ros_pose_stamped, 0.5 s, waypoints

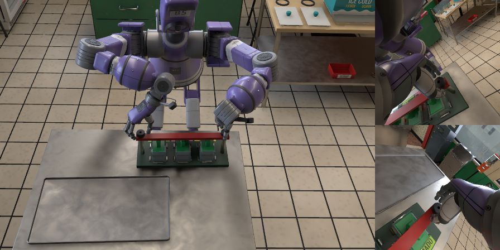R 502 -123 958, 0 0 -100, 40 -92 0, 43, tips 14 18 124, 23 76 125, 6 76 125, -10 40 66. L 486 194 958, 0 0 -100, 100 -3 0, 43, tips 16 -17 124, 23 -76 126, 6 -76 125, -10 -40 66. Base. Camera 1535 15 2019, -71 2 -70, 1 100 3
right_pose: {position: {x: 0.5016, y: -0.1227, z: 0.9580}, orientation: {x: 0.979, y: 0.202, z: 0.000, w: 0.001}}
right_gripper: {position: 0.0434}
right_thumb: {thumb_x: 0.0145, thumb_y: 0.0179, thumb_z: 0.1240}
right_index: {index_x: 0.0235, index_y: 0.0762, index_z: 0.1249}
right_middle: {middle_x: 0.0062, middle_y: 0.0763, middle_z: 0.1255}
right_ring: {ring_x: -0.0096, ring_y: 0.0401, ring_z: 0.0656}
left_pose: {position: {x: 0.4857, y: 0.1935, z: 0.9581}, orientation: {x: -0.717, y: -0.697, z: 0.002, w: 0.001}}
left_gripper: {position: 0.0433}
left_thumb: {thumb_x: 0.0155, thumb_y: -0.0175, thumb_z: 0.1243}
left_index: {index_x: 0.0235, index_y: -0.0756, index_z: 0.1258}
left_middle: {middle_x: 0.0060, middle_y: -0.0761, middle_z: 0.1252}
left_ring: {ring_x: -0.0100, ring_y: -0.0401, ring_z: 0.0655}
base: {forward: 0.0000, left: 0.0000, turn_left: 0.000}

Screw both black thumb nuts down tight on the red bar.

right_pose: {position: {x: 0.4892, y: -0.1326, z: 1.0084}, orientation: {x: 0.977, y: 0.212, z: 0.000, w: 0.001}}
right_gripper: {position: 0.0704}
right_thumb: {thumb_x: 0.0154, thumb_y: 0.0027, thumb_z: 0.1245}
right_index: {index_x: 0.0235, index_y: 0.0908, index_z: 0.1255}
right_middle: {middle_x: 0.0062, middle_y: 0.0907, middle_z: 0.1255}
right_ring: {ring_x: -0.0097, ring_y: 0.0401, ring_z: 0.0662}
left_pose: {position: {x: 0.4854, y: 0.2042, z: 1.0141}, orientation: {x: -0.710, y: -0.704, z: 0.002, w: 0.001}}
left_gripper: {position: 0.0692}
left_thumb: {thumb_x: 0.0153, thumb_y: -0.0033, thumb_z: 0.1243}
left_index: {index_x: 0.0235, index_y: -0.0905, index_z: 0.1258}
left_middle: {middle_x: 0.0060, middle_y: -0.0902, middle_z: 0.1252}
left_ring: {ring_x: -0.0100, ring_y: -0.0401, ring_z: 0.0656}
base: {forward: 0.0001, left: 0.0000, turn_left: 0.000}
